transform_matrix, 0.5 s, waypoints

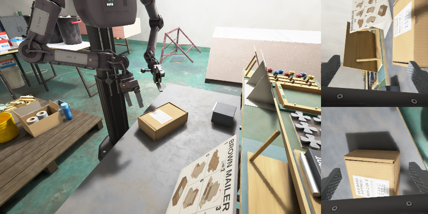R 378 -120 161, 40 -3 -91, -91 6 -41, 110. L 314 127 180, 86 -48 -14, -13 7 -99, 110. Base. Camera 951 -504 605, -59 58 -56, 70 71 0
right matrix: -0.073 -0.912 0.404 0.378 -0.997 0.065 -0.034 -0.120 0.005 -0.405 -0.914 0.161; gripper: 0.110
left matrix: -0.487 -0.127 0.864 0.314 -0.874 0.068 -0.482 0.127 0.002 -0.989 -0.145 0.180; gripper: 0.110
base: 0.000 0.000 0.000

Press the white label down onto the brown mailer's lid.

done
